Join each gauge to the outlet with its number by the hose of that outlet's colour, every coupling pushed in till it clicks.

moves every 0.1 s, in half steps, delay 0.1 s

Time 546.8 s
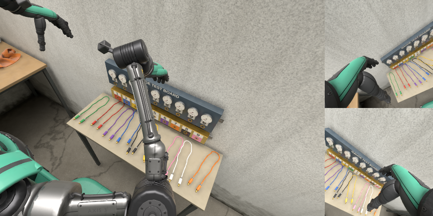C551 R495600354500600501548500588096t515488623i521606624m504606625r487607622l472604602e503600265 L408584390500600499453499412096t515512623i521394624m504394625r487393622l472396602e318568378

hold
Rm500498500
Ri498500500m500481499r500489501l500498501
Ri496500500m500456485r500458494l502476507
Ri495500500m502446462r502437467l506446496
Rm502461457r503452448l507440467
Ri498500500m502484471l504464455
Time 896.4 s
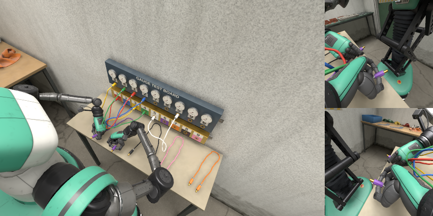C551 R448731356483588457407500537004t518532607i518559608m506544566r490542559l478540553e510676295 L413731373465589470434500575002t518465605i518440606m507455563r490457555l478458551e344657385

L493490485t502486493i503513493
Lt503483490i504516490
Lt502487493i502513493
Lt502489495i500511494
hold
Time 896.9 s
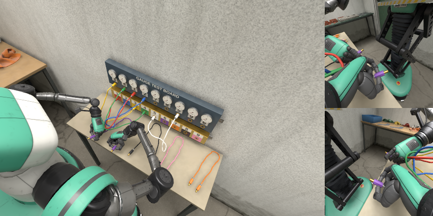C551 R448731356483588457407500537004t518532607i518559608m506544567r490542559l478540553e510676295 L412730371465588469434500575002t517465605i520440606m507455563r490457555l478458551e342657385

hold
hold
hold
Rt501506497i501494496r500500501l501500501 Lt503490494i502510495
Rt501510495i502490494r499500500l501500500 Lt502490495i501509496
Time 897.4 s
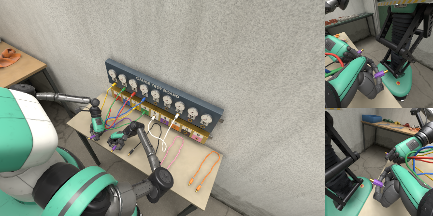C551 R448731356483588457407500537004t518533607i518559608m506544567r490542559l478540554e510676295 L412730371465588469434500575003t518465605i519440606m507455563r490457555l478458551e342657385

Rt501512494i502489494m500501498r500500498l500501499 Lt502491495
Ri502489494l500501498 Li501508496
Ri502489494m500501498r500501498
Rm500501498r500501498l500501499 Lt501491496
Lt501492496
hold
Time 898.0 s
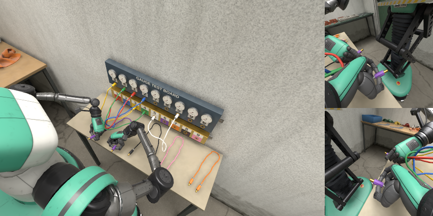C551 R448731356483588457407500537003t518534606i518559607m506545564r490543557l478542552e510676295 L412730371465588469434500575003t518465605i518440607m507455563r490457555l478458551e342657385

R499492492498502500500 L500492494500498502500
R500480478496506502500 L497478486498494502500t501489495i502510495
R503462466492512503500e529486467 L498460480496486504500t501488495i502511495
R511446459490516503500e539478459 L500444476495478508500t502485493i503514493
R519432458488518503500 L506434475493474511500t503483491i503516491
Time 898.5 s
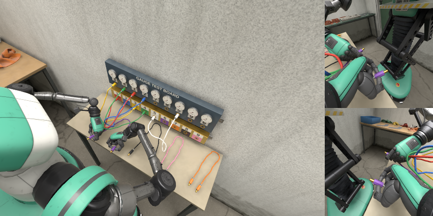C551 R449724350478586454410501544003t518534606i518559607m506545563r490543556l478542552e516673289 L412723367465586464427499569002t517465605i518440607m507455563r490457555l478458551e338654384

R525428460486520503500t502514493i503486492l500500499 L510428479491472511500t503481489i504518489e470470496
R529426465484522503500t502516491i503484490 L513424485491470509500t503479487i504520487e476468498
R534426469484520503500t503519490i504482489 L515424489491470509500t504477486i504521486
R538424473486520505500t503521488i504480487 L517424493491472509500
R540424477486520505500t503523486i504478485l501500500 L520424494491474509500
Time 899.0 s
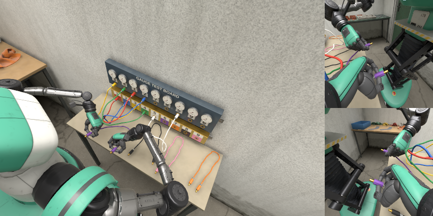C551 R455707341468580450418504558002t518534605i519558607m506545563r490543556l478542551e525665276 L415705363468580450414497550002t517464605i519441607m507455563r490457555l478458551e331647383

R545426480486518505500t504524485i505478484 L522424498491474509500t504481489i504518489
R545428484486518505500 L522426500489474509500t503485492i503515492m500499498r500499499l500499499
R543432486488516505500 L520432502489476507500t502489495i502511495
R539438489490514505500 L518440503490482505500t502490495i502510495m500500499
R533450491492512505500 L516450503492486505500m500501501l500501500
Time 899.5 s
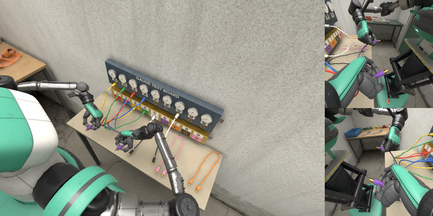C551 R465688337456573448429507570002t517535605i518558607m506545563r490543556l478542551e529656266 L420687362474573437405493531003t518465606i518440607m507454561r490456555l478457550e329643383

R528462494492510503500t503520488i504480487m500500499r500501499 L514462503494488504500
R520474496t503515492i503484491m500500498r500501498l500500499 L510476501496492502500
R510488499498502502500t502511495i502488494 L504488502r500501501l501500501
R502496500t502510495 Le498494500
Ri502488493r500500501
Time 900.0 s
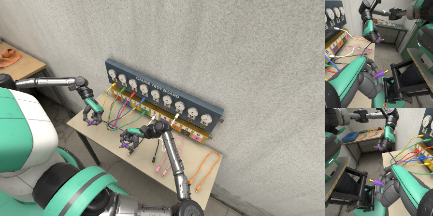C551 R470681335451570448433508574003t517534606i518559608m506545561r490543554l478542550e530653263 L423679362477570433403492524003t518465605i518440607m507455562r490457556l478458551e329641383

hold
hold
Rm500500501l500500501
hold
hold
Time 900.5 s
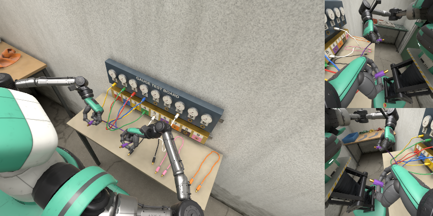C551 R470681335451570448433508574003t517534606i518559608m506545562r490543556l478542550e530653263 L423679362477570433403492524003t518465605i518440607m507455562r490457556l478458551e329641383

L502500500
hold
hold
hold
hold
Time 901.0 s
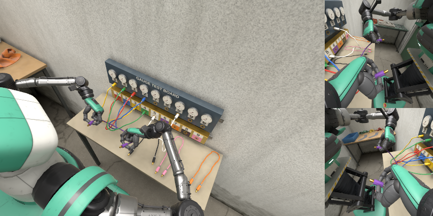C551 R470681335451570448433508574003t517534606i518559608m506545562r490543556l478542551e530653263 L423680362477570433403492524003t518465605i518440607m507455562r490457556l478458551e330641383

hold
R506500500498512496500 L500498504500488502500
R514502501495524492500 L503496510498476502500
R524502502491538489500 L505494514498464504500
R528502504487546489500 L509492515497458506500
R533504507483554487500 L516490519497446508500
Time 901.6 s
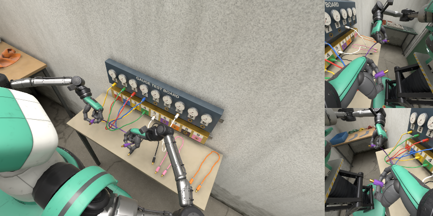C551 R474681336444571456453516587003t517534606i518559608m506545562r490543556l478542551e531648255 L425679365491569428401489502003t518465605i518440607m507455562r490457556l478458551e324639380

R535506509479560486500 L520490520497438512500
R537506511475564488500 L524490518497434514500t502488495i502512493m500500501
R537508513473566490500 L525490516495434516500t502486493i503514491
R537510515469564494500 L529490514494434519500t502488494i502512493
R536510519468564497500 L535490511492434523500t502489495i502511494e502484506
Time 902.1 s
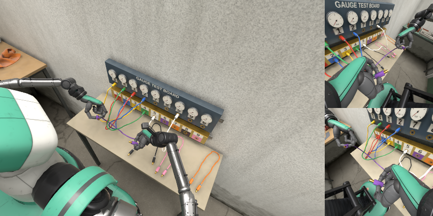C551 R484683340430567477511542590003t517534606i518559608m506545562r490543556l478542551e531641246 L433676369525567430421473445002t518465606i518441607m507455563r490457556l478458551e317636376

R534512521466562501500 L541490507488436523500t503487494i503512493e524482520
R532514523464562507500e503498510 L544492502482436524500t502488495i502511494e537488529
R530516528465562511500 L548494498478438524500
R531516530465560515500 L554492496474440522500i501512493
R527518532466558521500 L557494491470444521500t503485492i503513492
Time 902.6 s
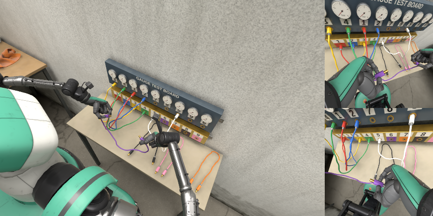C551 R491686347418557498545566560003t517534606i518559608m506545562r490543556l478542551e531641248 L445675370544564437462450422003t517465606i519441607m507455563r490457556l478458551e328633383

R527520534468558525500t503512495i503487492l501500500 L559494485465450517500t503483490i503516490
R525522538470558529500t503514493i503485490 L559496481465458515500t504481489i501518488
R523522540475556532500t503517491i504483488 L555498481469464511500t505479488i501520486
R522524542479556536500t503519489i504481486 L549498480472472506500t505480489
R524526546483556538500t503521488i504479485 L543500480476480502500t503484492i503516491m500500499e545502512
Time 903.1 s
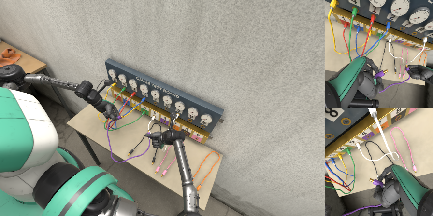C551 R497691358412536530542589518002t518534605i518558608m506545562r490543556l478542550e532646254 L459674365559553439496427432002t518464605i518441607m507455563r490457556l478458551e346634391

R524530550487556537500t504523486i506478483 L535498483480486502500t502488494i502512493r500499499l500500499e535500509
R525532554491554537500 L525498488484490499500t502490496i502510495
R525542556495550537500 L513500493
R525550558499546534500t503523487 Ll500500501
R523560556502538528500t502524486i505477484 L500498500500500500500
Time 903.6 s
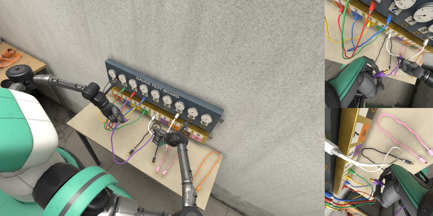C551 R504700374426511566513599498002t519535605i518558608m506545562r490543556l478542550e530654259 L465674362563547438501420441003t518465606i520440607m507455562r490456555l478458550e351634392

R520566549504530520500e487540531
R515566539503520512500
R512560529500512506500
R508550519t504524485i506476482 L500500500
R505538514t503520488i504479486
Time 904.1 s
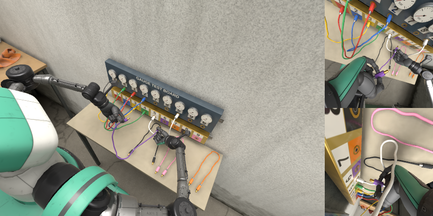C551 R509715384437502577502600499002t517535605i518559608m506545562r490543556l478542550e526664266 L465674362563547438501420441003t518465606i520440607m507455562r490456555l477458551e351634392

R502522506t503516491i504482489m500500499r499501499l500500499
Rt502512494i503486492
Rt502511495i503487493r500500499
Rm500500501l500500501
hold
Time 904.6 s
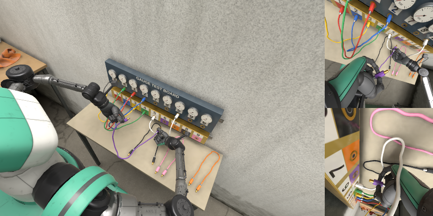C551 R509718384437502577502600499002t517535606i527557609m506545562r490544555l478542550e525665268 L465674362563547438501420441003t518465606i520440607m507455562r490456555l477458551e351634392

hold
hold
hold
hold
hold
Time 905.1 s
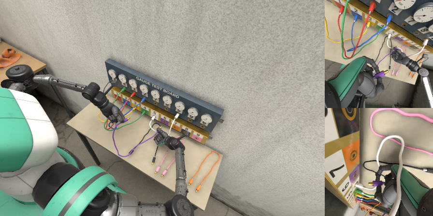C551 R509718384437503577502600499001t516535606i527557608m506545562r490544555l477542551e525665267 L465674362563547438501420441003t518465606i520440607m507455562r490456555l477458551e351634392

hold
Rt503512494r500500501
hold
hold
hold
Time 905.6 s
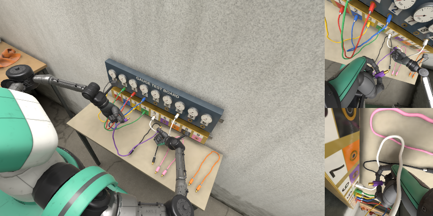C551 R510718384437503577502600499001t515535605i527557608m506545562r490544556l478542551e525665267 L465674362563547438501420441003t518465606i520440607m507455562r490456555l477458551e351634392

Lt503489495i500511494m500500501r500501501l501500500
hold
hold
hold
hold
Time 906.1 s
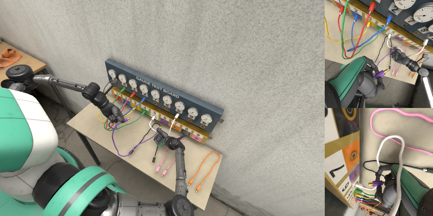C551 R510718384437503577502600499001t515535605i527557608m506545562r490544556l478542551e525665267 L465674362563547438501420441003t519465606i518441607m507455563r490457556l478458551e351634392

hold
hold
hold
hold
hold
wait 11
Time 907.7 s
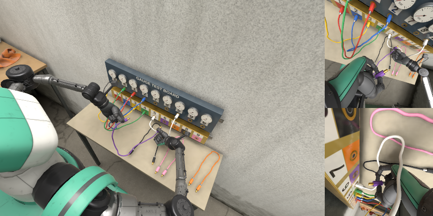C551 R510718384437503577502600499001t515535605i527557608m506545562r490544556l478542551e525665267 L465674362563547438501420441003t520465606i518441607m507455563r490457556l478458551e351634392

Lt500489494i502510494
hold
hold
hold
hold
hold
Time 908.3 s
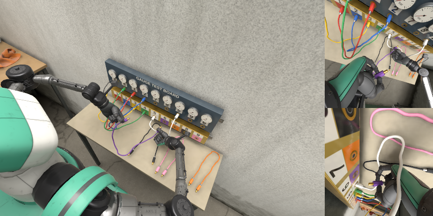C551 R510718384437503577502600499001t515535605i527557608m506545562r490544556l478542551e525665267 L465674362563547438501420441003t518465606i518440607m507455563r490457556l478458551e351634392

hold
hold
hold
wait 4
Rt503510495i493491494
Rt503508497i492493496
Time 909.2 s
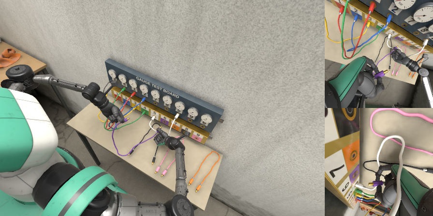C551 R510718384437503577502600499001t515535605i525558609m506545562r490544556l478542551e525665267 L465674362563547438501420441003t518465606i518440607m507455563r490457556l478458551e351634392

Rt503506498i495493496
Rt503505498i500492496
Rt502504498i501493496
Rt501504499m500499501r500499501l501499501
Rt501504499i501494497m500499502r500499502
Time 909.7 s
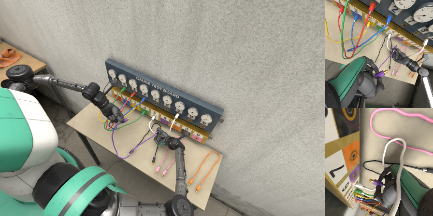C551 R510718384437503577502600499003t517534606i518559609m506545563r490543556l478542551e525665267 L465674362563547438501420441003t518465606i518440607m507455563r490457556l478458551e351634392

Rt501504499i501495497m500499503r500499502l501499502
Rm500500503r500499502l501499502
Rm500500503r500499502
Rt500504499l500500502
Rr500500501
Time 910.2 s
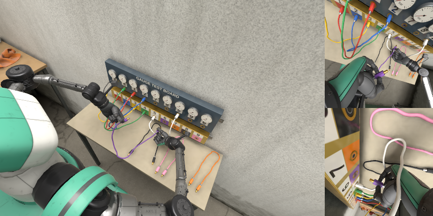C551 R510718384437503577502600499004t517533607i518559609m506544567r490542559l479540554e525665267 L465674362563547438501420441003t518465606i518440607m507455563r490457556l478458551e351634392

Rm500500501
hold
hold
hold
hold
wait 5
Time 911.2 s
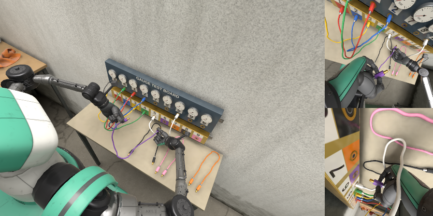C551 R510718384437503577502600499004t517533607i518559609m506544568r490542560l478541555e525665267 L465674362563547438501420441003t518465606i518440607m507455563r490457556l478458551e351634392

hold
hold
hold
hold
hold
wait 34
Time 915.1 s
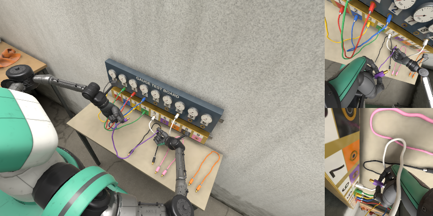C551 R510718384437503577502600499004t517533607i518559609m506544568r490542560l478541555e525665267 L465674362563547438501420441003t518465606i518440607m507455563r490457556l478458551e351634392

Rt501505498
Ri501494497m500500499l501500499
Rr500500499
Rm500500499
Rm500500499l500500499
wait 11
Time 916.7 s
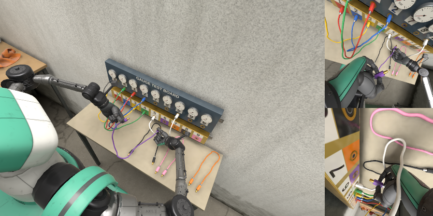C551 R510718384437503577502600499003t517533607i518559609m506544566r490542559l478541553e525665267 L465674362563547438501420441003t518465606i518440607m507455563r490457556l478458551e351634392

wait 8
R509498517502496500500
R519498533502490500500
R523498538504488500500
R521498532502490498500
R516498527502494498500
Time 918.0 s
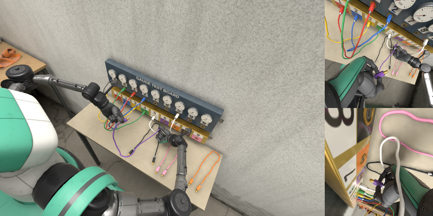C551 R513718390432501573502600501003t517533607i518559609m506544566r490542559l478541553e523667276 L465674362563547438501420441003t518465606i518440607m507455563r490457556l478458551e351634392

R512496521
R507498513
R507498509
R505500508
R503500508
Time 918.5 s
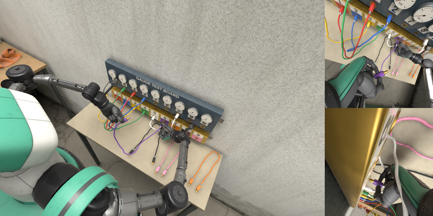C551 R516718394431501572503600502003t517533607i518559609m506544566r490542559l478541553e522668281 L465674362563547438501420441003t518465606i518440607m507455563r490457556l478458551e351634392

R502500506
R502500506
Lt500489494i502510495
Rt501506498m500500499r499500499
Rt501507497i501493496m500501498r499501498l500501499
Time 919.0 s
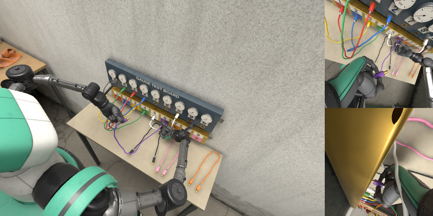C551 R516718395431501572503600501003t517533607i518559609m506544566r490542559l478541553e521668282 L465673362563547438501420441003t518465606i518440607m507455563r490457556l478458551e351634392

Ri501492496l500501498
Rt502508497i502491496m500501498r500501498
Rt502509496i502491495
Ri502490495
hold
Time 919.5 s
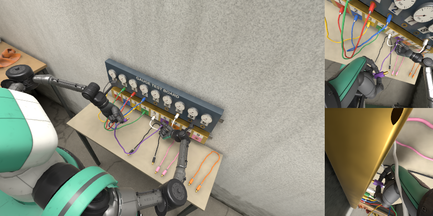C551 R516718395431501572503600501003t517534606i518559609m506545563r490543556l478542551e521668282 L465674362563547438501420441002t517465605i518440607m507455563r490457556l478458551e351634392

hold
hold
hold
R504498506t502512495i503487493
R507498509t503522487i505478485m500499502r500500501l501500501
R509494513t505531477i505470473
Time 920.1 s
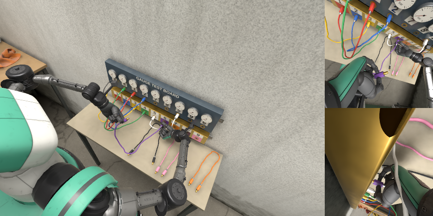C551 R516718395431501572503600501002t517535606i522559609m506545564r490543556l478542551e521668283 L465673362563547438501420441002t517465605i518440607m507455563r490457556l478458551e351634392

R511490517t506532475i503469471m500499500
R511490517i507469471m500500499r500500499l500500499
R514490519t509529477i508468472
R516490521m500501499
R518488525
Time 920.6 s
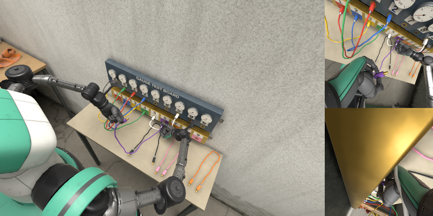C551 R517718397431501572503600501000t511540603i518563608m506545563r490543556l478542551e520668286 L465673362563547438501420440002t517465605i518440607m507455563r490457556l478458551e351634392

R518486527
R520486526
R520486526
R518486525
Rt514525480
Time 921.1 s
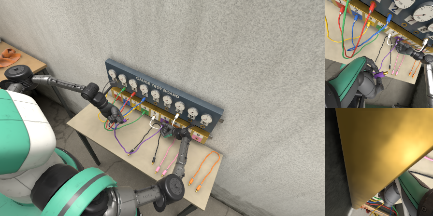C551 R518717398430502572502600500000t508541603i518563608m506545563r490543556l478542551e520668288 L465673362564547438501420440002t517465605i518440607m507455563r490457556l478458551e351634392

Lt503489495
hold
hold
hold
hold
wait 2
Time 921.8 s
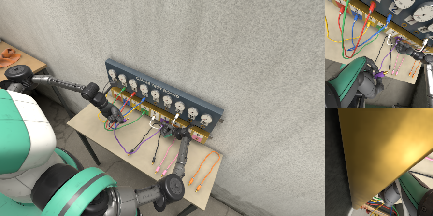C551 R518717398431502572502600500000t508541603i518563608m506545563r490543556l478542551e520668288 L465673362564547438501420440003t517465606i518440607m507455563r490457556l478458551e351634392

hold
hold
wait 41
R509490511
R502494502t513522483i508467476m500500499r500501499
R500498496502500498500t512519487i507470481l500501499
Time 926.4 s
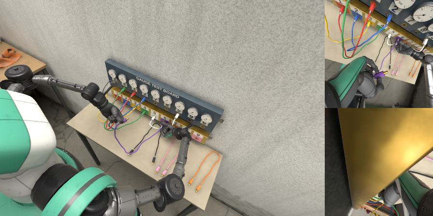C551 R517717398431502572503600500000t509541603i518563608m506545563r490543556l478542551e520668286 L465673362564547438501420440003t518465606i518440607m507455563r490457556l478458551e351634392

R497498492t510516490i505473484m500500499r500501498
R497500490t509513493i505477488m500500499l500501499
R497498492t508510495i503481490
R498498496t506508496i502485492
Rt506505498i502489494
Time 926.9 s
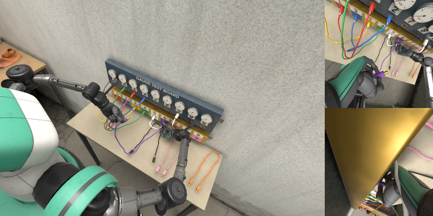C551 R517717396431502572503600501001t513536605i519560609m506545561r490544554l478543550e521668283 L465674362563547438501420441003t518465606i518440607m507455563r490457556l478458551e351634392

Rt504503500i501492497m500500501r500500501l500499501
Ri501493497m500500502l501499501
Rt502504499m500499502r500499502l501499502
Rm500499502
Rr500499502
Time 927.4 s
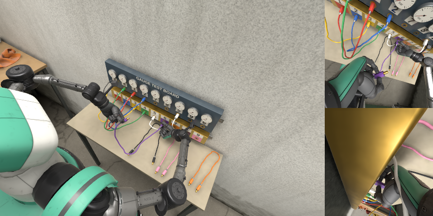C551 R517718396431502572503600501003t517533606i518559609m506545563r490543556l478542551e521668283 L465674362563547438501420441003t518465606i518440607m507455563r490457556l478458551e351634392

Rm500500502l500499501
R500498500e504494502
Ri501494497e504494502
Rl501500501
hold
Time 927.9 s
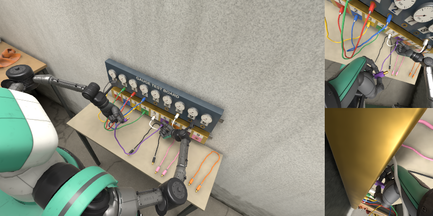C551 R517717396431502572503600501004t517533606i518559609m506545565r490542558l479541553e522667283 L465674362563547438501420441003t518465606i518440607m507455563r490457556l478458551e351634392

R500498500
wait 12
Lt503489495
hold
hold
hold
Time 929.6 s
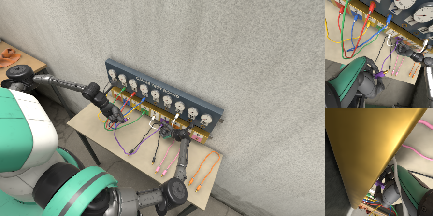C551 R517717396431502572503600501004t517533606i518559609m506545565r490542558l479541553e522667283 L465674362563547438501420441003t519465606i518440607m507455563r490457556l478458551e351634392

hold
hold
hold
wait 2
R500498502496500502500i501493496m500500501r500500501
R500498502492500505500t501506498m500500499r499500500l500500499
